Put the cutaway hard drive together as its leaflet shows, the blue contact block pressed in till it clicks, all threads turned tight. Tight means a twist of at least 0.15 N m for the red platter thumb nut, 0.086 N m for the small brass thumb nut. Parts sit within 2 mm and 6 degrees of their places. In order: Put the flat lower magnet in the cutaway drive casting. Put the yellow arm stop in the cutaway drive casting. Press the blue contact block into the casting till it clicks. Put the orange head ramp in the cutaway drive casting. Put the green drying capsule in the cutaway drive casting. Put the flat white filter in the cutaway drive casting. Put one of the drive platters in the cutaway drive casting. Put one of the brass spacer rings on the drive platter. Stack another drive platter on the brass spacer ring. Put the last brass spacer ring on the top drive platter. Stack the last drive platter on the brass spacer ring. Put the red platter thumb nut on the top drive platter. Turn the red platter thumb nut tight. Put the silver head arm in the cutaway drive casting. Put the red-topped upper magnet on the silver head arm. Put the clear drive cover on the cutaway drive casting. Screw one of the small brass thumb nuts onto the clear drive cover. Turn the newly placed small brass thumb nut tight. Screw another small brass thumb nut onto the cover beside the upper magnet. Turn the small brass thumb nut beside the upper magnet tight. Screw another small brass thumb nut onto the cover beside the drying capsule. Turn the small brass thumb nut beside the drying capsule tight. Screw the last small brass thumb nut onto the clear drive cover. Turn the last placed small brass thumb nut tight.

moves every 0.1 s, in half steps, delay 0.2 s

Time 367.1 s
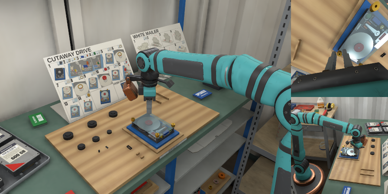C530 R505643468500600501522501403021

R501498498499368497500
R501498498498368499500
R502498499499370498500
R502498499499376498500
R501498497499404498500
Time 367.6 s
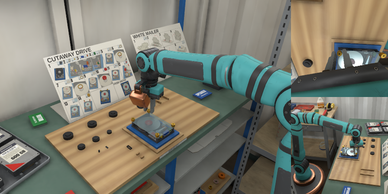C530 R505643468500600501595500470021

R500498498500446500500
hold
hold
R500498498500500500494
hold
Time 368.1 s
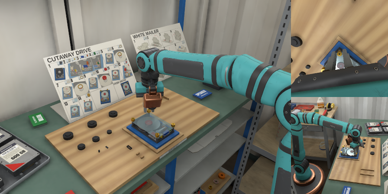C530 R505643468500600501599500513021

R500498498500500500495
hold
R502496498500500500495
hold
R502496498500526500500
R502496498500570500500
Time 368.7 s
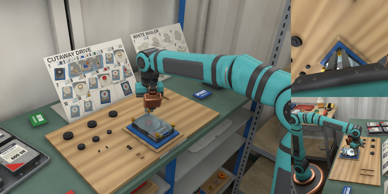C530 R505643468500600501599500513014

R502496498500608500500
R502496498500626500500
R502496498500630502500
R501496497501632502500
R500496497501632502500
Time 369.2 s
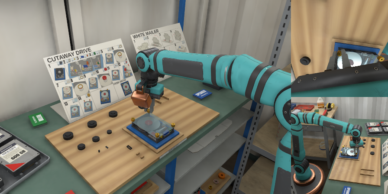C530 R505643468501600501581500442014

R501496499501632501500
R501496498502632501500
R501496498502632501500
R502496498502632500500
R502496498502632502500
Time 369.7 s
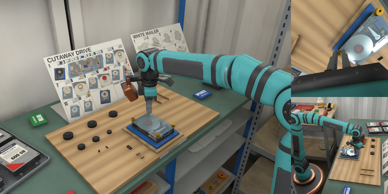C530 R505643468500600500491500400014

R501496498502632501500
R501496497503632501500
R502496499500632500500
R501496498500632500500
R501496498502632501500
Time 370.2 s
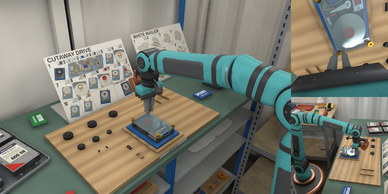C530 R505643468500600501410500456014

R500496498502630500500
R502496498502630500500
R502496498500632500500
R501496497500632500500
R502496499501632502500
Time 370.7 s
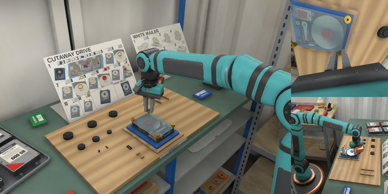C530 R505643468500600501416500554014

R501496499501632501500
R501496498502632501500
R501496498500632500500
R502496498500632502500
R502496498500616502500
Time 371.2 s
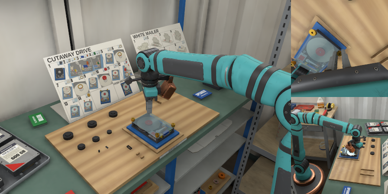C530 R505643468501600501504499600014

R501496498500586502500
R501496497500552500500
hold
hold
hold
